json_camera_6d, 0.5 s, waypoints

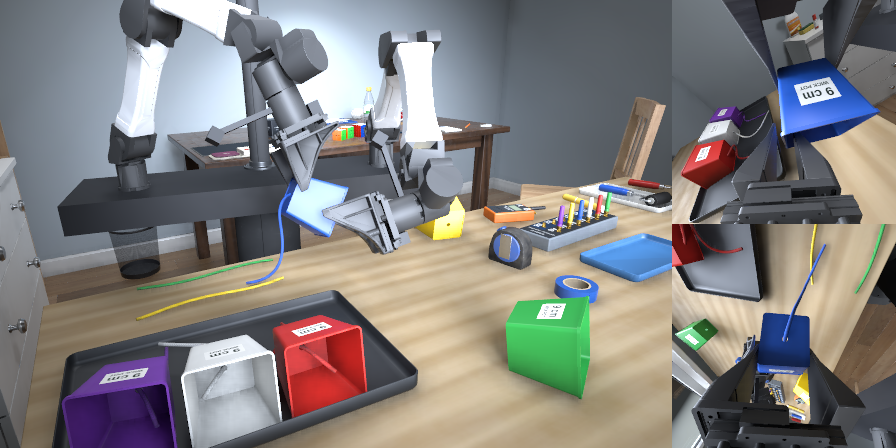R -66 -66 759, 43 89 18, -33 -4 94, 65. L -13 -20 738, -93 33 -18, -18 3 98, 22. Camera 364, -3 -94 -34
{"right": {"position": [-0.066, -0.066, 0.759], "rotation": [-0.844, 0.462, -0.271, -0.325, -0.041, 0.945], "gripper": 0.065}, "left": {"position": [-0.013, -0.020, 0.738], "rotation": [-0.329, -0.944, -0.035, -0.184, 0.028, 0.983], "gripper": 0.022}}

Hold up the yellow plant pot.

{"right": {"position": [-0.138, -0.103, 0.746], "rotation": [-0.956, 0.224, -0.189, -0.222, -0.137, 0.965], "gripper": 0.060}, "left": {"position": [0.051, -0.013, 0.759], "rotation": [-0.461, -0.885, 0.061, -0.117, 0.129, 0.985], "gripper": 0.034}}
